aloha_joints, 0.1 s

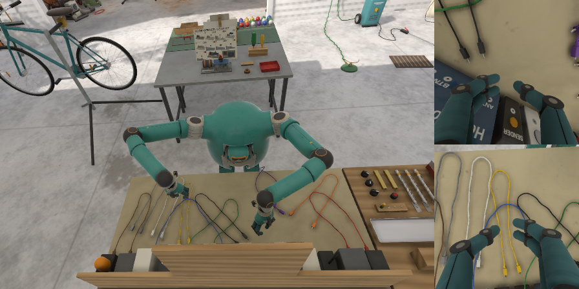R joints 114 92 -94 116 117 -87 -46, 372 -308 993, -22 6 -97, 1 100 6, 22, tips 0 -20 146, 12 18 147, -12 19 147. L joints 110 50 -86 91 96 -79 4, 540 99 955, 11 0 -99, -49 87 -5, 22, tips 0 20 145, 12 -19 147, -12 -19 146. Torso joints 449. Base. Camera 977 -1 2038, -67 -9 -74, -2 99 -10
[1.928, 0.874, -1.498, 1.586, 1.671, -1.384, 0.067, 0.18, 0.000, 0.020, 0.145, 0.012, -0.019, 0.147, -0.012, -0.019, 0.146, 1.991, 1.601, -1.644, 2.018, 2.035, -1.525, -0.797, 0.17, 0.000, -0.020, 0.146, 0.012, 0.018, 0.147, -0.012, 0.019, 0.147, 0.449, 0.000, 0.000, 0.000]

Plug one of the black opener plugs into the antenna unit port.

[1.962, 0.726, -1.508, 1.515, 1.670, -1.391, 0.248, 0.18, 0.000, 0.020, 0.145, 0.012, -0.019, 0.147, -0.012, -0.019, 0.146, 1.990, 1.601, -1.644, 2.019, 2.035, -1.524, -0.797, 0.17, 0.000, -0.020, 0.146, 0.012, 0.018, 0.147, -0.012, 0.019, 0.146, 0.449, 0.000, 0.000, 0.000]
